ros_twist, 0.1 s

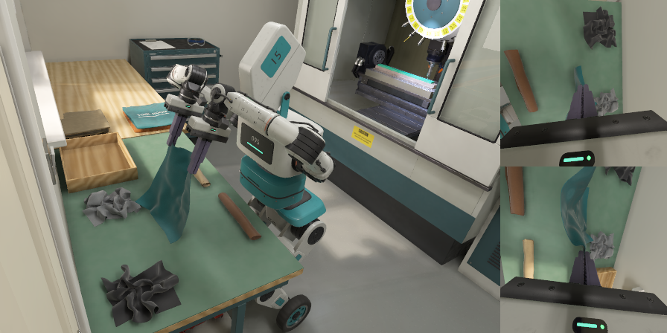R 426 -142 256, 37 -3 -93, 92 -9 37, 2. L 445 61 257, 37 -4 -93, 92 -9 38, 2. Base. Camera 878 895 837, -54 -67 -51, -81 58 8

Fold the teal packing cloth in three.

right_twist: {linear: {x: -0.057, y: -0.032, z: 0.075}, angular: {x: -0.02, y: -0.18, z: 0.00}}
right_gripper: {position: 0.001}
left_twist: {linear: {x: -0.057, y: -0.037, z: 0.071}, angular: {x: 0.01, y: -0.11, z: 0.01}}
left_gripper: {position: 0.002}
cmd_vel: {linear: {x: 0.000, y: 0.000}, angular: {z: 0.00}}
